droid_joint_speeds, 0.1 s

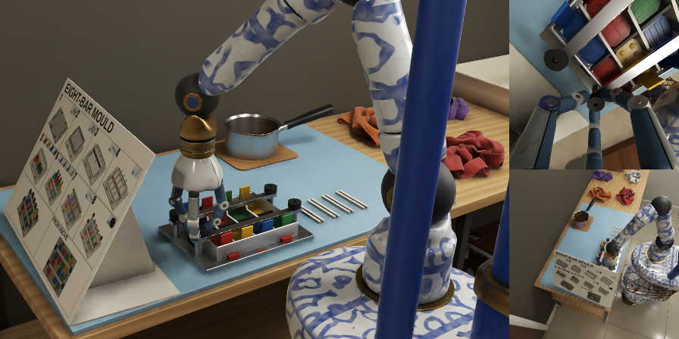R joints -12 17 26 122 -12 43 -155, 366 214 75, 1 -1 -100, -93 -36 -1, 20, tips 0 -16 146, 17 9 146, -16 10 146. Torso joints 446. Base. Camera -595 789 701, 74 -53 -41, -57 -82 4

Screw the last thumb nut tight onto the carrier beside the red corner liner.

[-0.18, 0.01, -0.19, 0.00, 0.06, -0.03, 0.96, 0.96, 0.000, 0.000, 0.000, 0.000, 0.000, 0.000, 0.000, 0.000, 0.000, -0.001, 0.000, 0.000, 0.00]
